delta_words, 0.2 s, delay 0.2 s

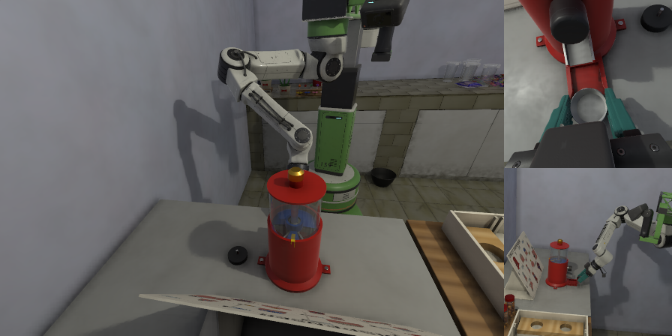R 100 492 530, -13 77 -63, -98 0 20, 49. Base. Camera 536, -4 51 86, 100 7 0

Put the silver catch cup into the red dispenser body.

R left 4 down 3 near 22 tipaway 0 close 10 B500500500
